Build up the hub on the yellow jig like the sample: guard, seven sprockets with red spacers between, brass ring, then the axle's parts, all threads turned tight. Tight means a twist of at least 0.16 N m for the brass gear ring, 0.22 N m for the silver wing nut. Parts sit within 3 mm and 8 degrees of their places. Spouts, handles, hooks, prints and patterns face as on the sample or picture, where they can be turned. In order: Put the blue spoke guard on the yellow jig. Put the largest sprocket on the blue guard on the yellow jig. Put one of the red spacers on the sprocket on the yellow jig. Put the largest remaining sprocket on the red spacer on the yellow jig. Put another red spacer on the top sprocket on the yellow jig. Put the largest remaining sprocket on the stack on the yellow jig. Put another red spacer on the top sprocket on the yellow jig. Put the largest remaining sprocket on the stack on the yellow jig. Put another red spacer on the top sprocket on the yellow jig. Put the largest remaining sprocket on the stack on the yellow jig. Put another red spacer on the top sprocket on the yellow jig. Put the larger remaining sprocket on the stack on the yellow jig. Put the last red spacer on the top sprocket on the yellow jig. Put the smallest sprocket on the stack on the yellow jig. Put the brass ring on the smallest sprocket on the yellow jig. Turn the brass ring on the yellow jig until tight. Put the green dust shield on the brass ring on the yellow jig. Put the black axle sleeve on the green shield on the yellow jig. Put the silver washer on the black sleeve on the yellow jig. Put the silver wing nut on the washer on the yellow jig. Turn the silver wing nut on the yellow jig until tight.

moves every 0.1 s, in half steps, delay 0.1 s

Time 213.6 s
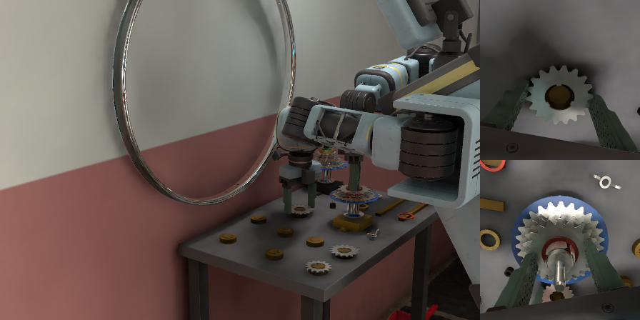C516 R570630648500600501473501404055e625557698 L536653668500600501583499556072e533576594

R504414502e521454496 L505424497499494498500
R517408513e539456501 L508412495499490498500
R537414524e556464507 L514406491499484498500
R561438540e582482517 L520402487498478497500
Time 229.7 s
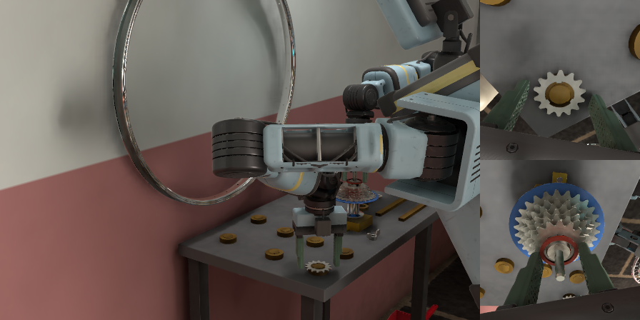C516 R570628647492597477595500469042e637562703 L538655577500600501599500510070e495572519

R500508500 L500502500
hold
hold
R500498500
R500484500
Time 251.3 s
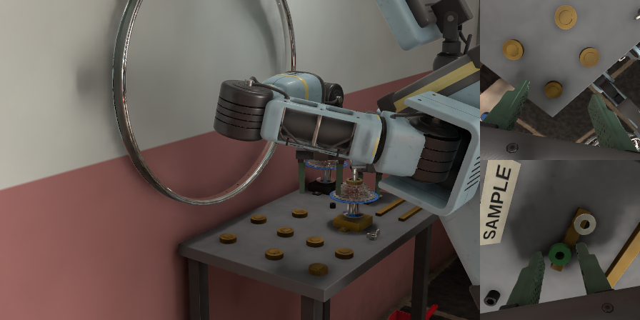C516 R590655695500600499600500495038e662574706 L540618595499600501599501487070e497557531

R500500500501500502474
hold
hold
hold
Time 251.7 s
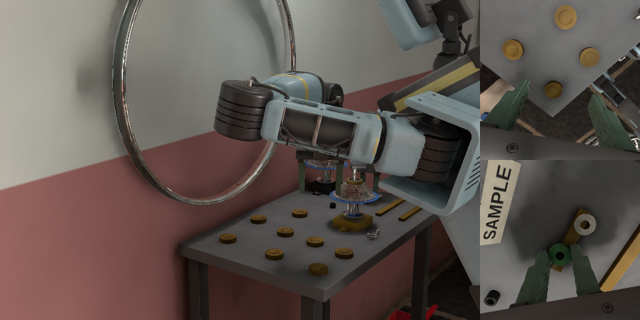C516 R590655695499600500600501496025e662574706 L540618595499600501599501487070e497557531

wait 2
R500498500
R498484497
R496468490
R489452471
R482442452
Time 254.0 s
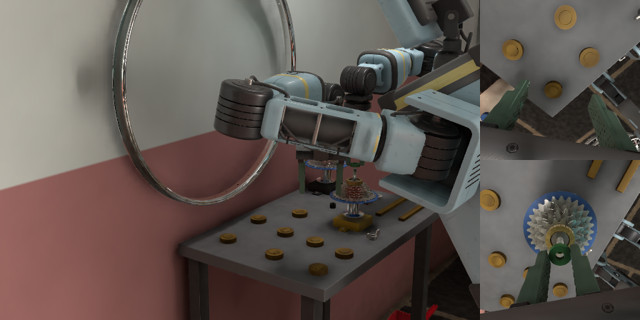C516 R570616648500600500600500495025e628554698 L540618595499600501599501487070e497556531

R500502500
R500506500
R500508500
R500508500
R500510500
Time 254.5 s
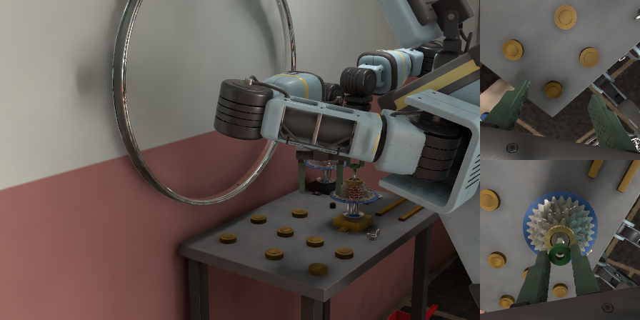C516 R570617648500600500600500495025e628554699 L540618595499600501599501487070e497556531

R500510500
R500506500
hold
hold
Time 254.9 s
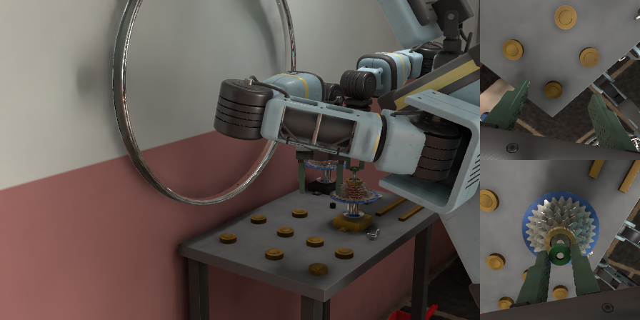C516 R570619648500600500600500495025e628555699 L540618595499600501599501487070e497556531

R500516500
R500532500
R500534500
R500526500499500503513e501508502
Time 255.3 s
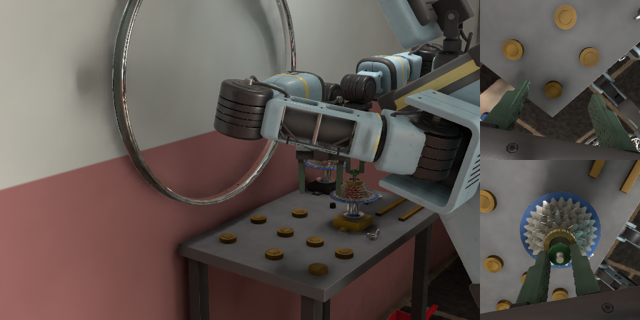C516 R570623648500600500600500495025e627558699 L540618595499600501599501487070e497556531

R502516499
R500504500500500500500
hold
R500498500
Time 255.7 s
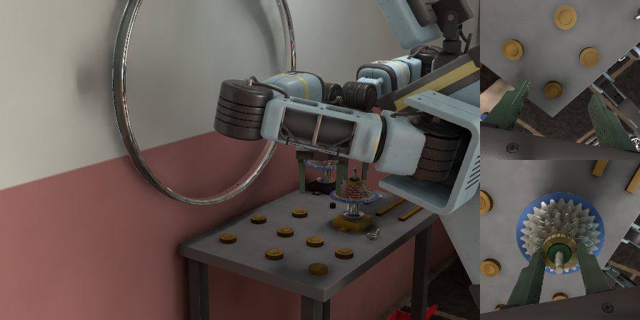C516 R570626648499600500600501495038e627558699 L540618595499600501599501487070e497557531

R501486502
R499470506
R493466526
R487474551
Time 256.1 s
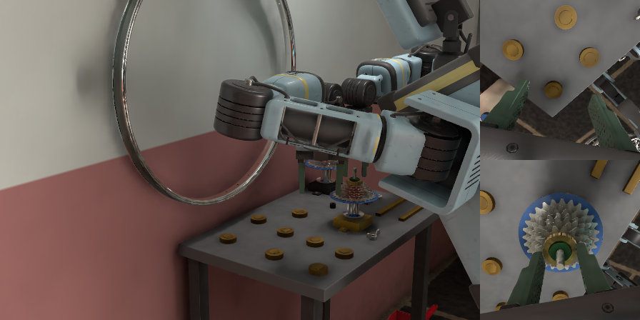C516 R570623649499600500600501495038e628557699 L540618595499600501599501487070e497557531

R485506569
R483540577500500500492e522526512
R483564575e514534510
R483572567e507534507
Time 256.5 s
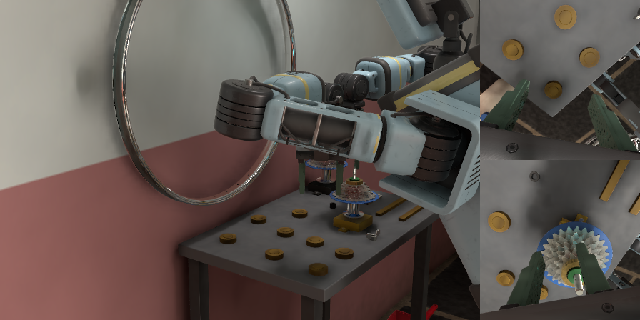C516 R567623662500600499600500495032e633559701 L540618595499600501599501487070e497556531

R486578561
R486578556500500500500
R487574551
R490570544
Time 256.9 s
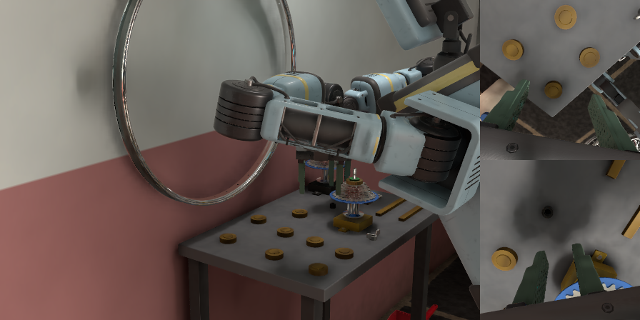C516 R563642677500600499600500496030e634570703 L540618595499600501599501487070e497557531

R493552533
R494532520
R496516509
hold
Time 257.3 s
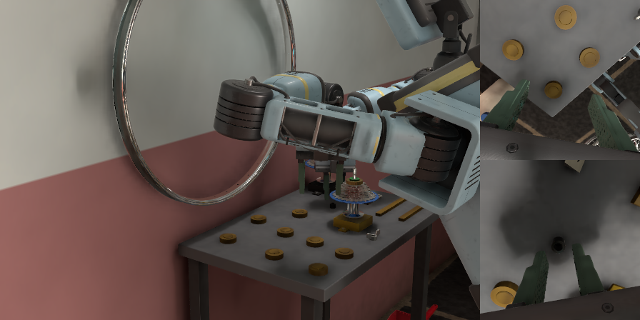C516 R562652684500600499600500496030e633575703 L540618595499600501599501487070e497557531

hold
hold
hold
R500508500502500499500e491496496
R500516500501500497500
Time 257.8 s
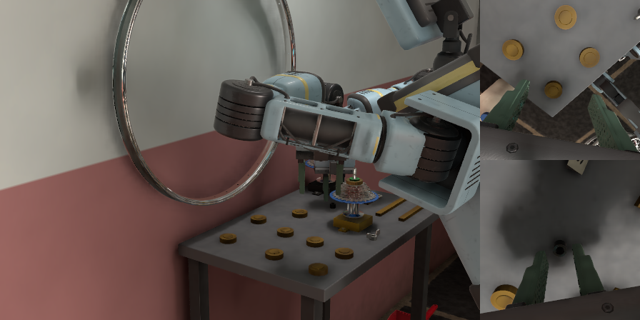C516 R562652684500600499600500496030e633575703 L540618595499600501599501487070e497557531

R500520500
R502520499
R500512500
hold
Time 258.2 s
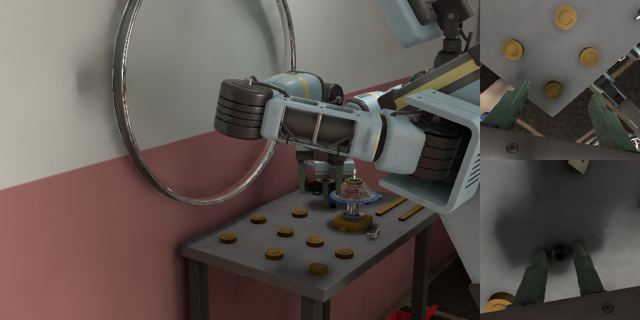C516 R562656684501600500600499496030e632576702 L540618595499600501599501487070e497556531

R500502500
R500500500500500500477
hold
hold
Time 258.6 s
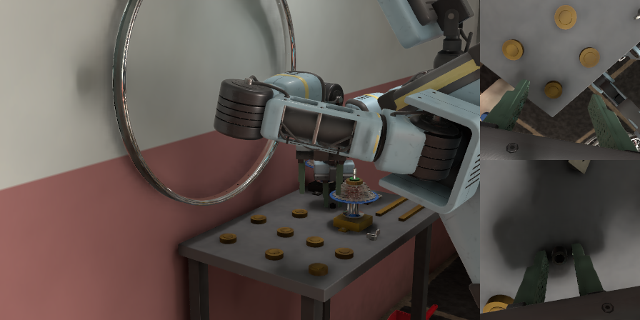C516 R562657684501600500600499496016e632576702 L540618595499600501599501487070e497556531

hold
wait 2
R500498500
R501484497
R502464492
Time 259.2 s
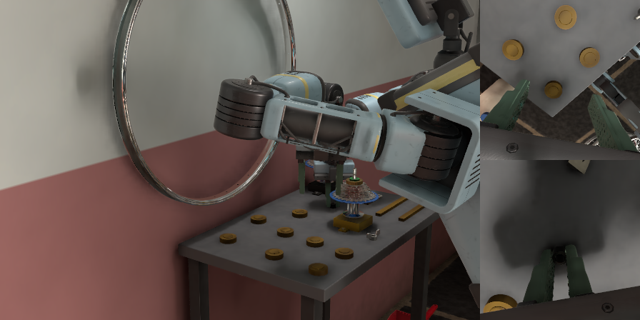C516 R562655684501600500600499496015e632575702 L540618595499600501599501487070e497556531

R507442477
R510426460
R511416450e504452500
R512412445e501450497
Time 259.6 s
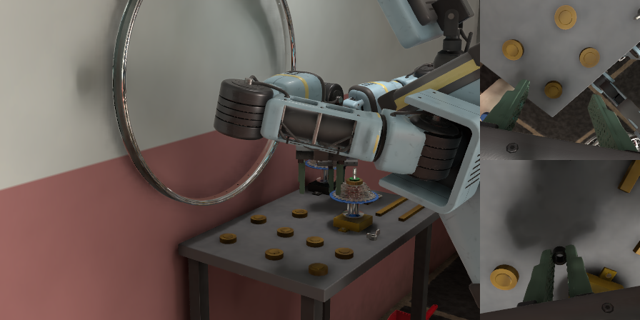C516 R564640676500600500600500496015e634568703 L540618595499600501599501487070e497556531

R512412445e500454496
R514412444e497452492
R513414442
R515420438
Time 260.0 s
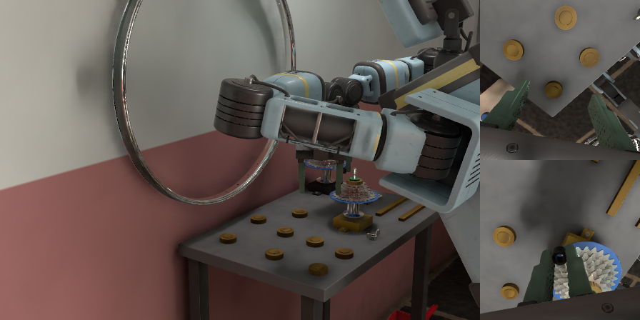C516 R566623665501600500600499495015e633560702 L540618595499600501599501487070e497556531

R515438431
R519462429
R513492446
R507512470
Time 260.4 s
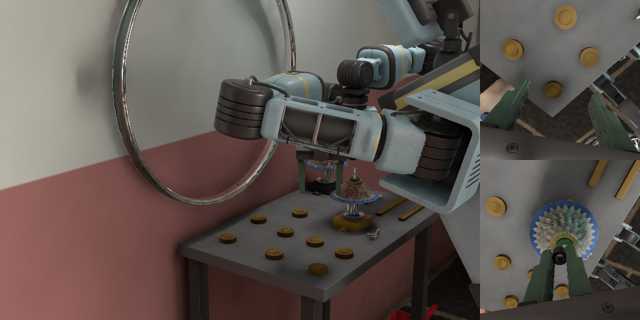C516 R570612651501600500600499496015e630553699 L540618595499600501599501487070e497556531

R501514487
R501506497
hold
hold
R500508500
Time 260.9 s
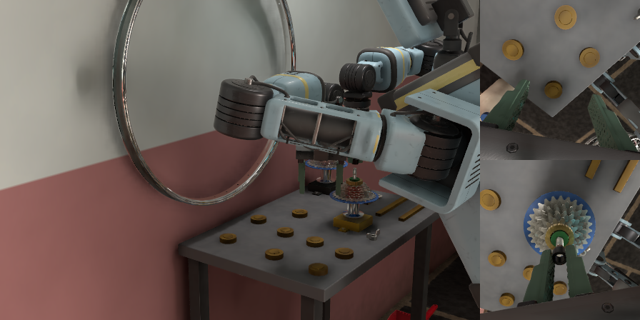C516 R570614648501600500600499496015e628553698 L540618595499600501599501487070e497556531

R500516500502500499500e496498498
R500516500
R500510500
R500508500
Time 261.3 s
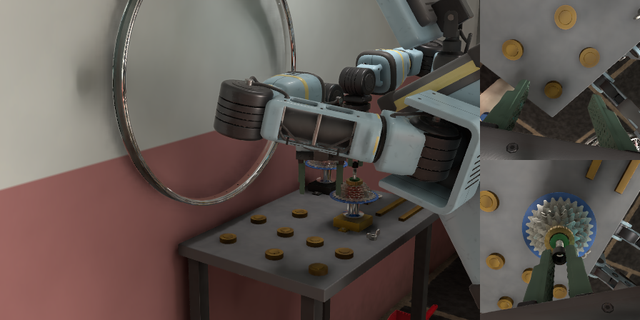C516 R570617649501600500600499495015e627553698 L540618595499600501599501487070e497557531

R500510500
hold
R500502500
hold
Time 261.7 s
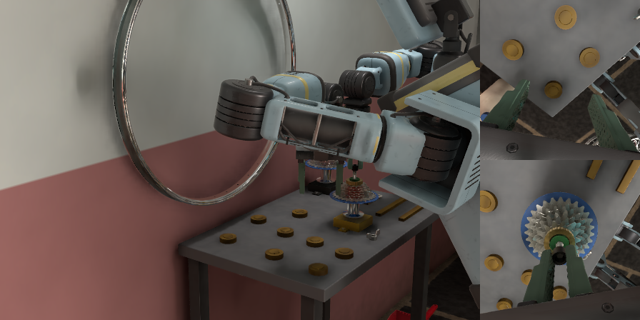C516 R570618649501600500600499495015e627554698 L540618595499600501599501487070e497557531

hold
R500512500501500502500
R500524500
R500526500
R500522500500500500514
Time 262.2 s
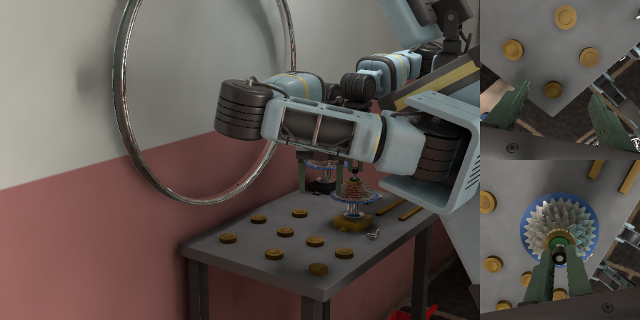C516 R570621648501600501600499496015e627556698 L540618595499600501599501487070e497557531

hold
R500504500
hold
R500496500
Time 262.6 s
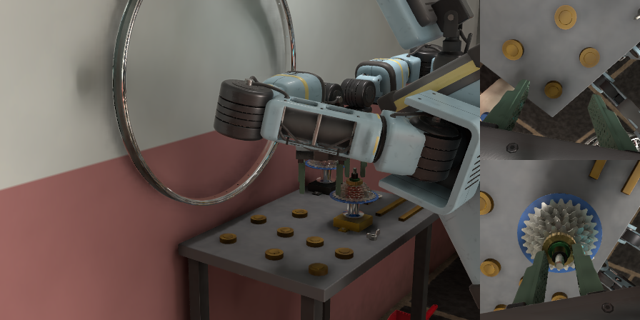C516 R570624649501600501600499496029e627557699 L540618595499600501599501487070e497557531

R500480500
R501460502
R506436513e521466499
R514420529500498500500e541462505
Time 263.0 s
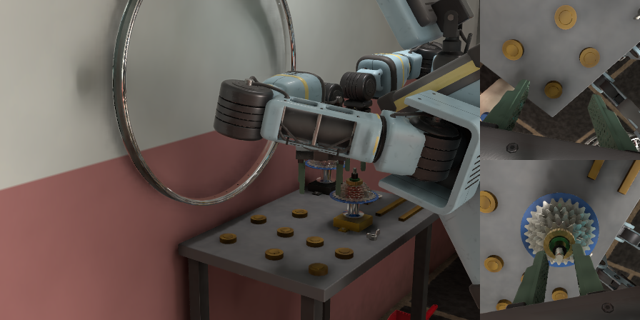C516 R571616650501600501600499496029e629553698 L540618595499600501599501487070e497556531

R528430556500492500500e566476515
R543456579500490500500e585498522
R550480594500488500500e592514522
R550494598500488500506e593526519
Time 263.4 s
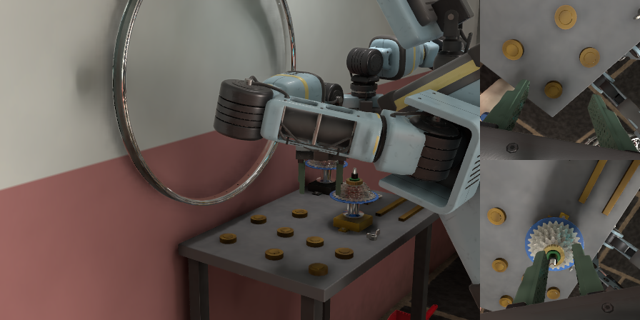C516 R579605665500600500600500502029e646552702 L540618595499600501599501487070e497556531

R552500600500488500500e591528513
R552502597502488499500e585526507
R552504597502488499500e579524502
R550510598500486500500e572524497
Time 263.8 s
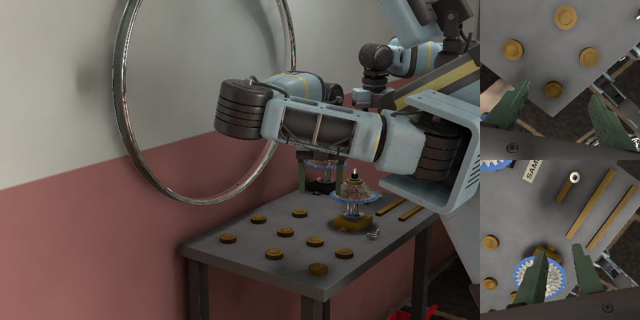C516 R589605683500600500599500510029e660556704 L540618595499600501599501487070e497556531

R544534588500484500500
R536560572502484499500
R522588543502486499500
R509604518501486502500
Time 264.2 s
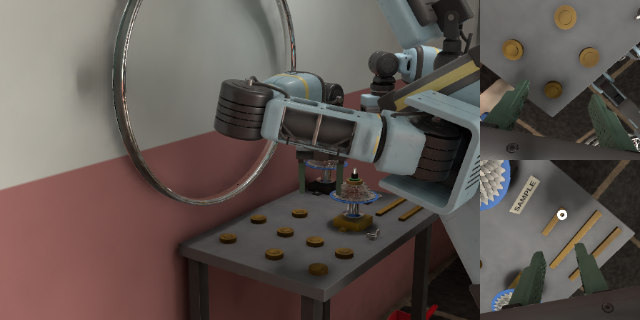C516 R598614701500600500598500521035e674563704 L540618595499600501599501487070e497557531

R502610503500486500500
R500608500500488500500e495526503
R500606500501488502500e492522503
R499596498501490502500
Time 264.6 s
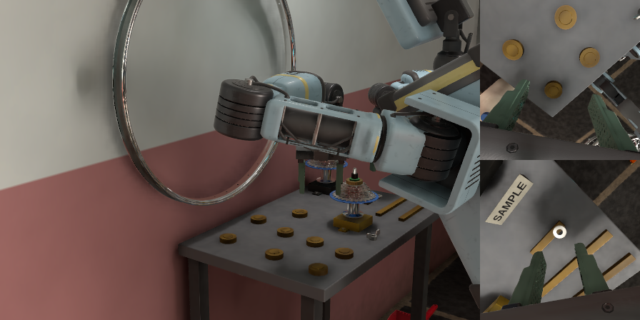C516 R599641702500600500595500532035e674571704 L540618595499600501599501487070e497556531

R499574498500492500500
R500548500500494500500
R500524500
hold
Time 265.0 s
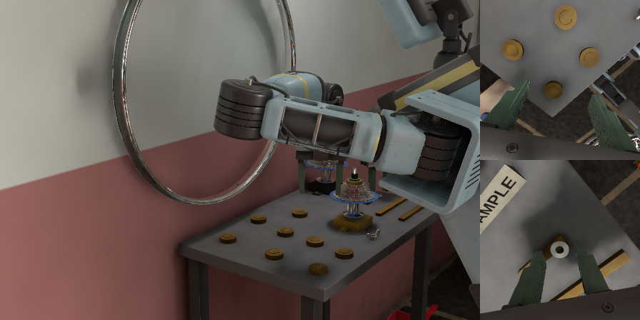C516 R599653702500600500593500536035e672575705 L540618595499600501599501487070e497556531

hold
hold
R500510500
R500520500
R500516500
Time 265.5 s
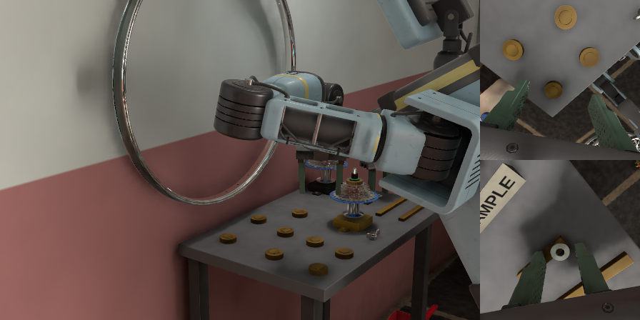C516 R599654702500600500593500536035e672575705 L540618595499600501599501487070e497556531

R500506500
R500502500
R500502500500500500474
hold
hold
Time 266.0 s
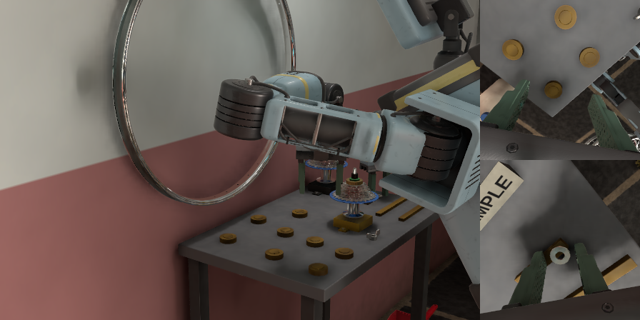C516 R599656702500600500593500536029e671576705 L540618595499600501599501487070e497556531

hold
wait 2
R498494497
R497476492
R488458477
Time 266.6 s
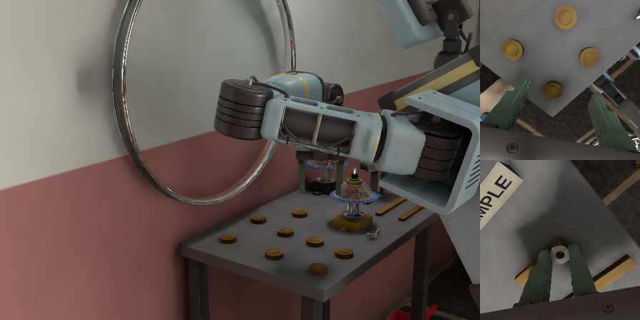C516 R599655701500600500593500536021e671576705 L540618595499600501599501487070e497556531

R474446452
R465440434e465474505
R460434426e451468505
R461434423e446468504
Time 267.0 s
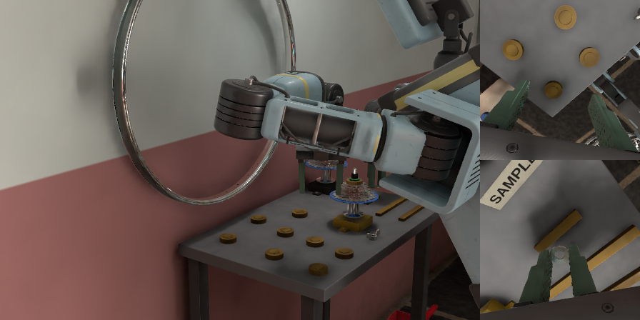C516 R593642691500600500593500536021e665570706 L540617595499600501599501487070e497556531

R460434421
R460432421
R459434424
R458438422
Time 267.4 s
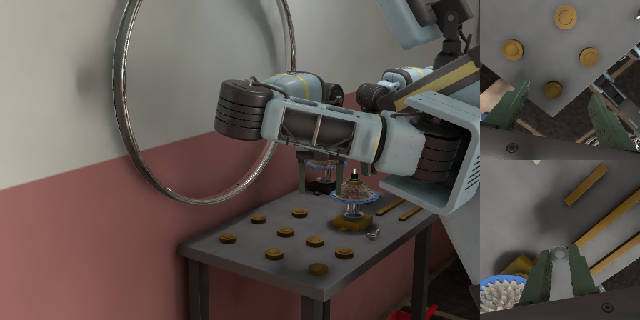C516 R584628674500600501593500536021e651564705 L540618595499600501599501487070e497557531

R459440420497500499500e423458483
R459448420
R457464421
R464488433
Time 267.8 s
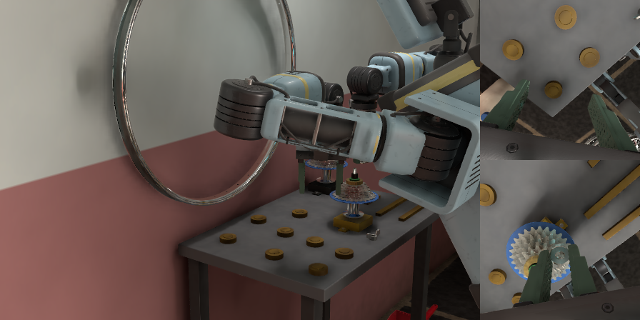C516 R574616657500600500593500536021e634556701 L540618595499600501599501487070e497556531

R478510457
R490516480
R496510493
hold
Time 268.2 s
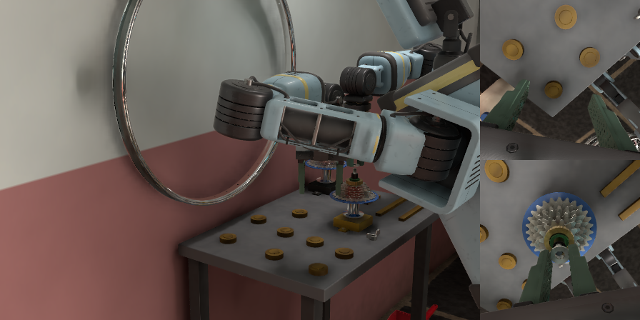C516 R570617649500600500593500536021e628557699 L540618595499600501599501487070e497556531

hold
hold
hold
R500504500499500498500
R500506500
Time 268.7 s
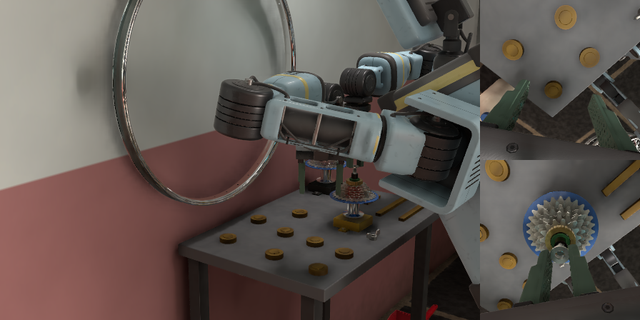C516 R570617648500600499593500536021e628557699 L540618595499600501599501487070e497556531

R500508500
R500510500
R502510499e499496498
R500508500e499496498
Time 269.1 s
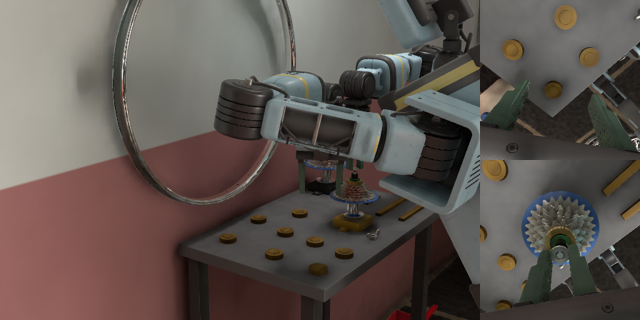C516 R570619648501600499593499536021e627557699 L540618595499600501599501487070e497556531

hold
R500500500
hold
L503502501500500500464
R500504500 L513512509502506499500
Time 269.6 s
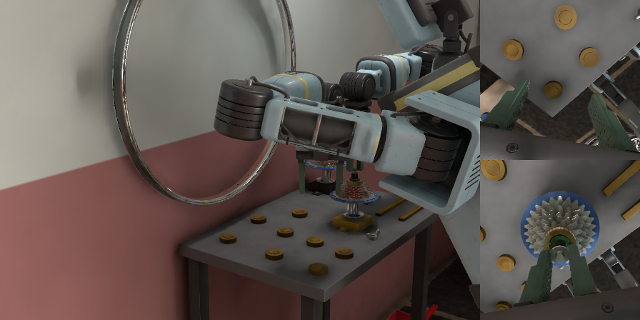C516 R570620648501600499593500536021e627557699 L540618595499600501599501487070e497557531

R500508500 L526524519504512500500
R500510500 L544540536509520499500
R500508500500500500515 L561552547512526497500
R500506500e501502502 L571562552513530494500e512536575
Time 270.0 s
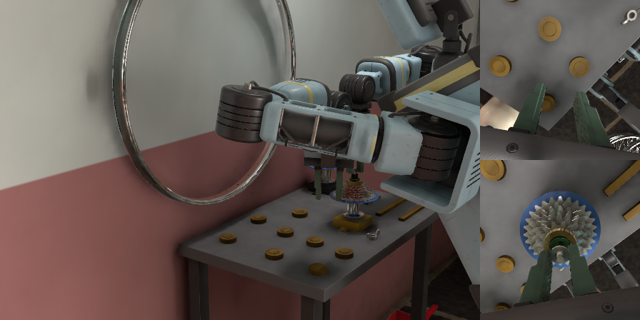C516 R570621648501600499593500536021e627558699 L547624601500600505597501476034e497559538

R500500500 L574564553513532494500
R500482500 L573564555513534494500
R504464502 L575564554513534494500
R514442510 L574560553513530494500
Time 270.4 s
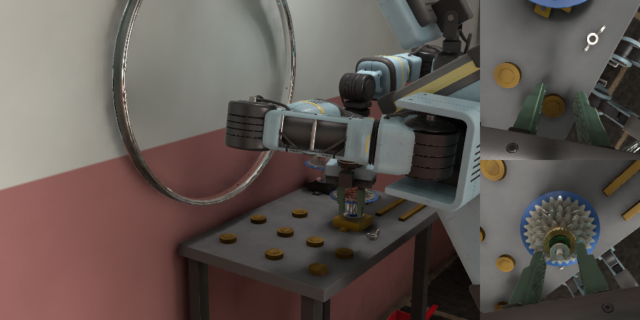C516 R570618648501600499593500536036e628557699 L565640614508599514587501451034e502572558

R527430521 L566556548512528492500
R548440538e569476515 L550542537510522494500
R568462554e590490519 L534528524507514496500
R579480561e606508521 L517514513
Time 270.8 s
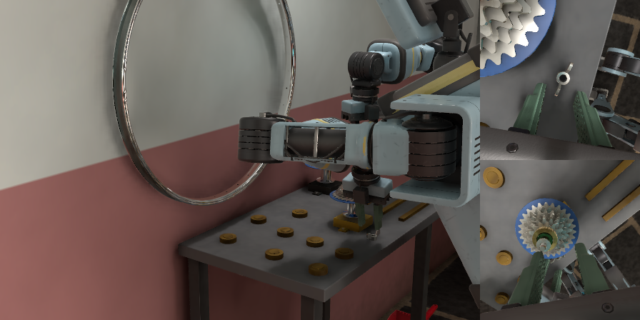C516 R580606656500600499593500536036e642552702 L577649622514597519578501437034e508580567

R583494563e610522516
R581500565e611522508 L498500501500500500500
R581502565
R583500563502500499500
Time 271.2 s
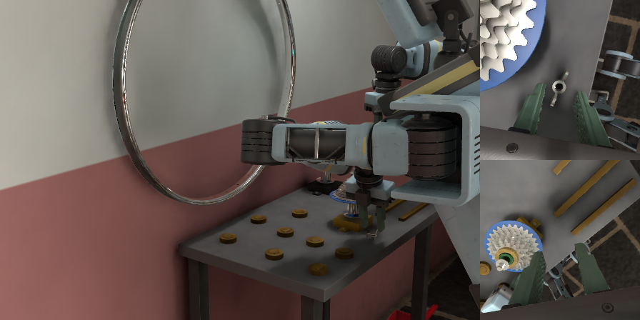C516 R596605668500600499593500536036e660556704 L578650622515597519577501437034e508581568

R583500563
R576502561
R569506556
R550512542
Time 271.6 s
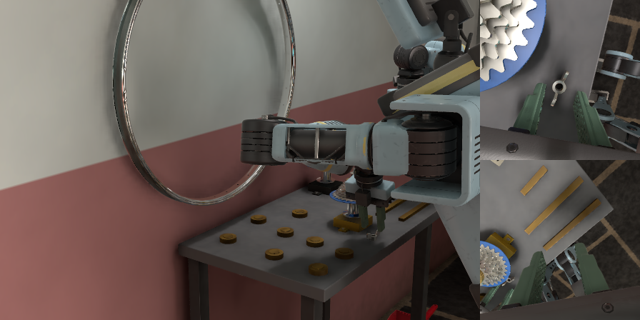C516 R613605681500600499593500536036e684563701 L578650622515597519577501437034e508581568

R529514524
R514508510
hold
R500500500
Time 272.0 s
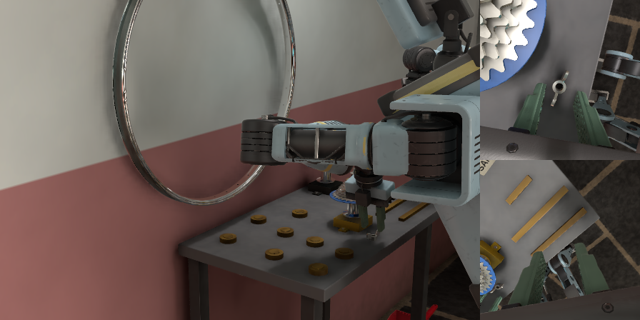C516 R619607686501600499593500536036e693568698 L577650622515597519577501437034e508581568

hold
L500502500
L503512505
L505524508
L505528508500502500500
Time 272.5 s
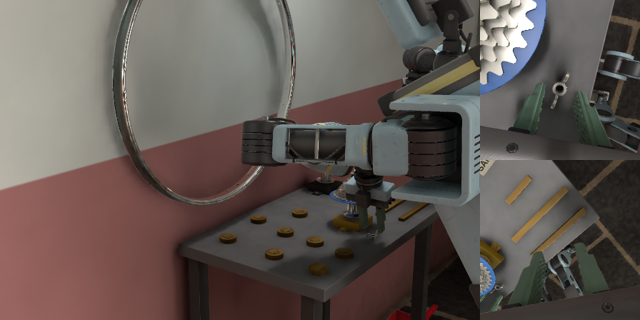C516 R619607686501600499593499536036e693568698 L578651623515597519578501437034e508581568

L506528506
L503518505
L501508502500500500473
L500502500
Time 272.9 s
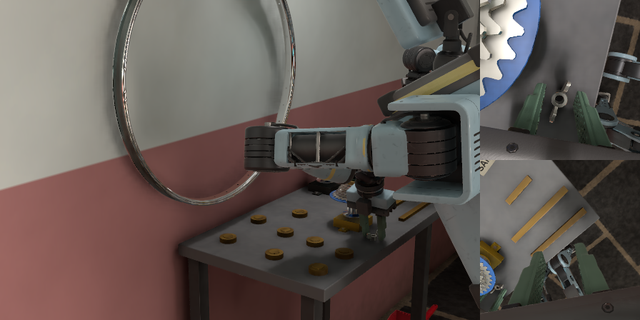C516 R619607686501600499593499536036e693568698 L579656624515597519577501436034e510585570

hold
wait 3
L500498500
L498482497500498500500
L495462496500490500500
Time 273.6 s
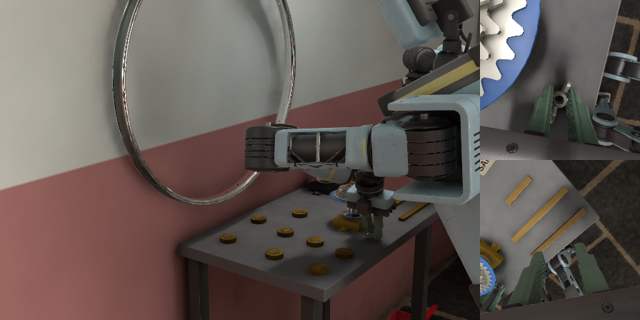C516 R619607686501600499593499536036e693568698 L579656624515597519577501436017e510585570

L494440502502470499500e493462497
L493424507500448500500
L493420511500428500500
L492422514500416500500
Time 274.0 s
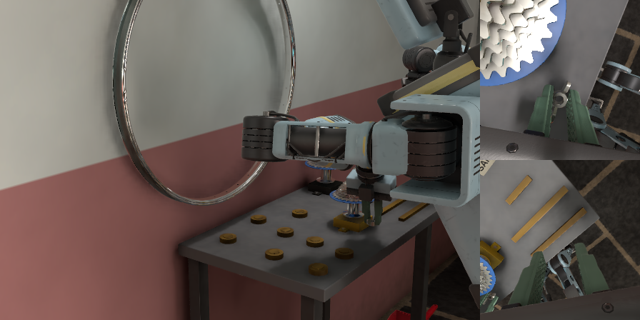C516 R619607686501600499593499536036e693568698 L577644625511597522589501454017e509578569

L494424516500410500500
L494424516500410500500
L492426517502410499500
L490428518502408499500
